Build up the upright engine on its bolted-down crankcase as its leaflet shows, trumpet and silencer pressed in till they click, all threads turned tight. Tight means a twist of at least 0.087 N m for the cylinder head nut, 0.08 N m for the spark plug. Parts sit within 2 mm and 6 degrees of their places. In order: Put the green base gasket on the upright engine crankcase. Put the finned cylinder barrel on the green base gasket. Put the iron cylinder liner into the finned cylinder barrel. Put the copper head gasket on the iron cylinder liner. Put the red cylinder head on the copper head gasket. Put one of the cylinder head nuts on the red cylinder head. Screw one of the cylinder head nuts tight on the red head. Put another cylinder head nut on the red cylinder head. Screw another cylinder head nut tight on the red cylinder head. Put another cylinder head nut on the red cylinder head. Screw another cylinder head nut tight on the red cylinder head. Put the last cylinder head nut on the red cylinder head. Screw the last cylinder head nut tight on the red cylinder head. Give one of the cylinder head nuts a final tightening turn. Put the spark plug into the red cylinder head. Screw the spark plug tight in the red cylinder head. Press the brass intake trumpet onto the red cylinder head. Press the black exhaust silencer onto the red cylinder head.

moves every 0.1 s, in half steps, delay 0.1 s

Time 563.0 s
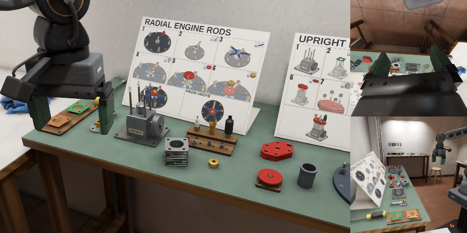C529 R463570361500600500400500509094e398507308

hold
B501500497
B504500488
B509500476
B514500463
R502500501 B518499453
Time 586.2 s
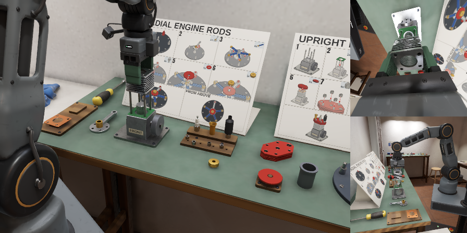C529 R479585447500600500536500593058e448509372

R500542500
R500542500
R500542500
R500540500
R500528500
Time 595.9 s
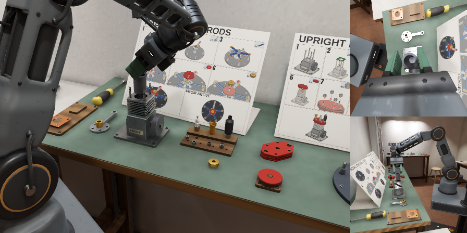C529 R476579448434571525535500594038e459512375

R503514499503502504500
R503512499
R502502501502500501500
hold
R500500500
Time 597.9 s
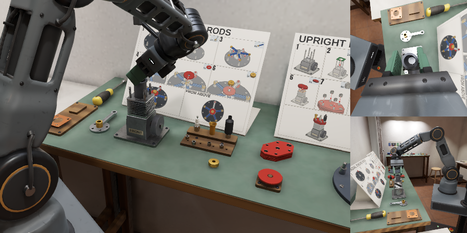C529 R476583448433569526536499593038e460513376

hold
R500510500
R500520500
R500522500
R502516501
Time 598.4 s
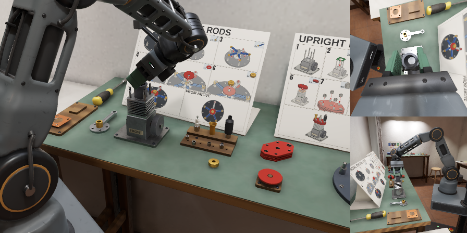C529 R476586448433569526536500593038e461513376

hold
R500502500
R500500500
hold
R500500500500500500510
R500500500500500500508
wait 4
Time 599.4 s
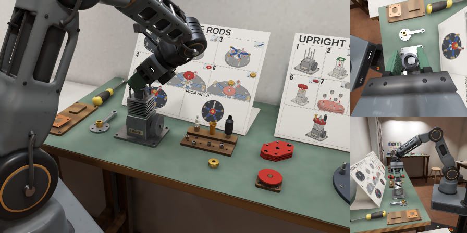C529 R476588448433569526536500593038e461514377

hold
hold
hold
hold
R500486500
R498470499500500500526
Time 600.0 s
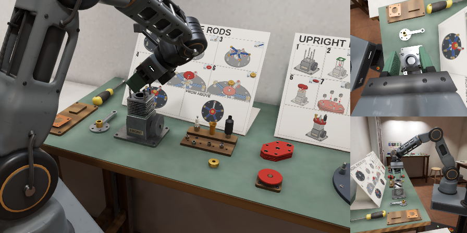C529 R476588448433569526536500593046e461514377

R486462501498500495500
R470464504495502488500
R443492507493502480500
R423524510490502474500
R408542513486504467500
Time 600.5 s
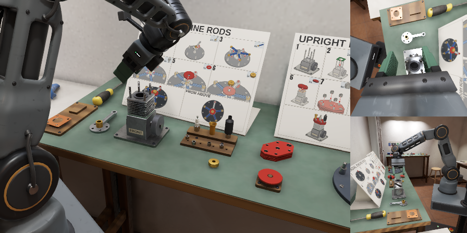C529 R467582449441577524537499593063e455510373

R404546513485504464500
R402548512485504464500
R403548514485504464500
R403546514485504466500
R402546512485504466500
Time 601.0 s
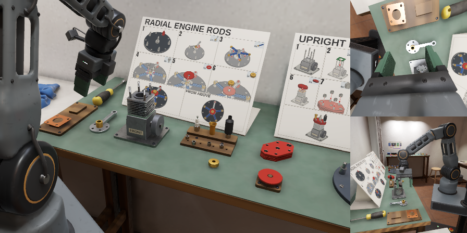C529 R441595453470595513540500592072e443508371

R404546513485506466500
R406546512486506467500
R426552509490504474500
R453554506493502484500
R480548503497502494500
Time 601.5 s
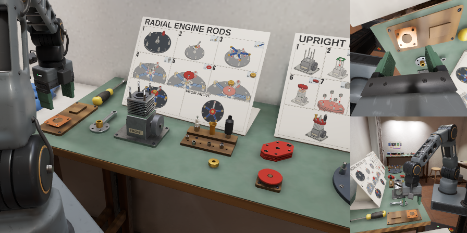C529 R418608456499600501542500591072e433513383

R495538502
R500520500500500500500
R500506500
hold
hold
R500516500
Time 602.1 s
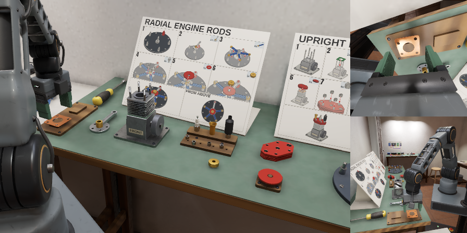C529 R416615456500600500543500590072e430516388

R500534500
R500540500
R500534500
R500518500
R500506500
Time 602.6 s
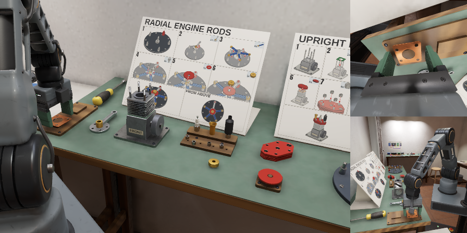C529 R416623456500600500543500590072e429518392

hold
R501500498500500500497
hold
hold
hold
R500500500500500500497
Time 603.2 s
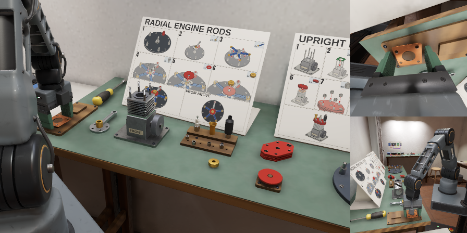C529 R416623456500600500543500590069e429518392

hold
R500500500500500500497
hold
R500498500500500500497
hold
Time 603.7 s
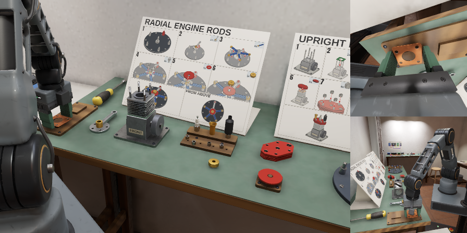C529 R416623456500600500543500590060e429518392

R500500500500500500497
hold
R500500500500500500497
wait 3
R500484500
R503462499500498500500
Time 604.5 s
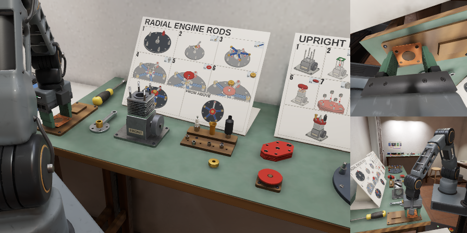C529 R416623456500600500543500590058e429518392

R510430499500488500500
R521410496500470500500
R541408493500440500500
R562420491500412500500
R572442490498396499500
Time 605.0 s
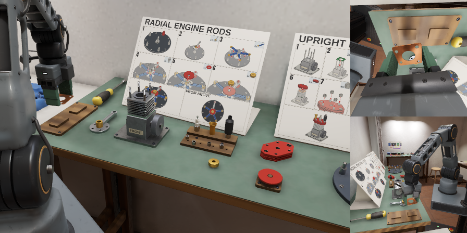C529 R423603455500600500511500599058e433512382

R575460489498388499500
R575472489498386499500
R578472488500386500500
R575472489500388500500
R575472489501388498500
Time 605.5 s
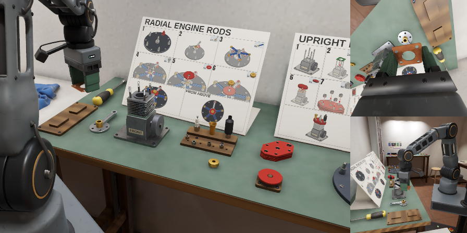C529 R443592452499600500421499561058e439509374

R577472490499386497500
R577472490499386497500
R575472489498388499500
R575472489500386500500
R575474489500386500500
